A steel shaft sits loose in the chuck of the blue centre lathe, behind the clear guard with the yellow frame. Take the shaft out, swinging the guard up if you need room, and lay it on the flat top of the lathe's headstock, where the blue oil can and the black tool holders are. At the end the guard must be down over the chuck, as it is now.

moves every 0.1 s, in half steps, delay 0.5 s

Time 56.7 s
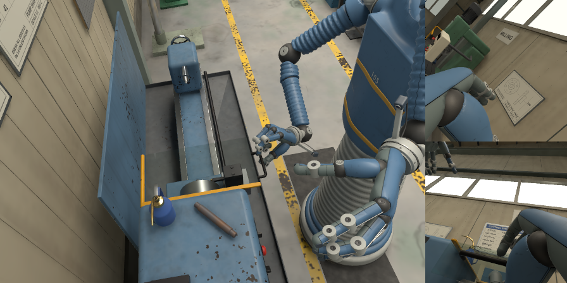C550 R519773455422518440480402497022t530543676i530611677m511569613r482564600e575751597 L536657338402518497498509600154t526517696i537333699m507332700r478331694e630580446

R514494511
R527492521
R541488532
R554486542e513504538
R567482551e517504547
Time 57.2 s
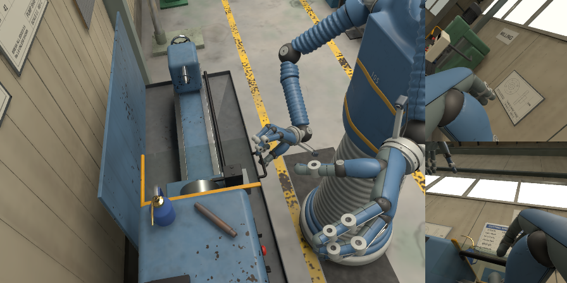C550 R519773455422518440480402497022t529541676i531608679m511570619r482564606e575751597 L536657338402518497498509600154t526517696i537333699m507332700r478331694e630580446

R577480560e520504555
R581478563e520502555
R578480562e521500552
R570482554e520500546
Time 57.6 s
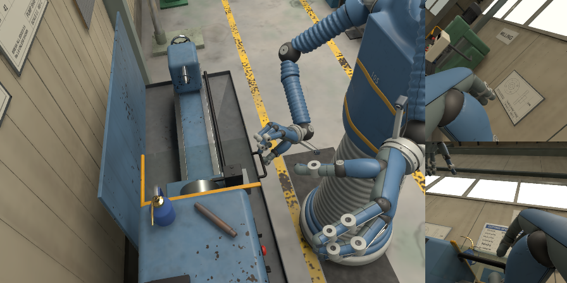C550 R522772457422518440479402497022t529541676i531608679m511570619r482564606e575751600 L536657338402518497498509600154t526517696i537333699m507332700r478331694e630580446

R558484546
R539488529
hold
R507496506
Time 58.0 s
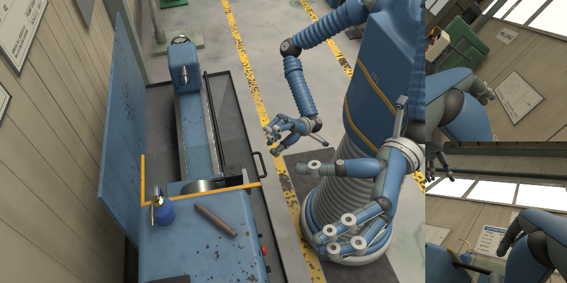C550 R535769467422519440479402497022t529541676i531608679m511570619r482564606e579751611 L536657338402518497498509600154t526517696i537333699m507332700r478331694e630580445

hold
hold
hold
hold
